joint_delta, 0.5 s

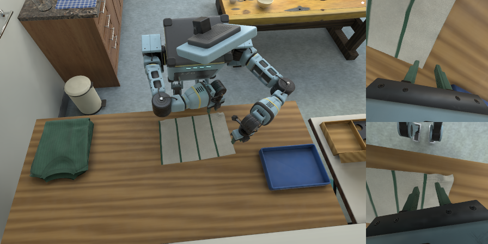R joints 119 -1 -92 110 89 -89 90, 323 77 80, 0 -2 -100, -34 94 -2, 40. L joints 110 38 -80 95 87 -91 70, 540 179 79, -2 -9 -100, -25 97 -8, 40. Torso joints 374. Base. Camera 998 -187 1172, -49 6 -87, 11 99 1

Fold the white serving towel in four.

R483381475360488515638500 L504426469398464509364500 T499
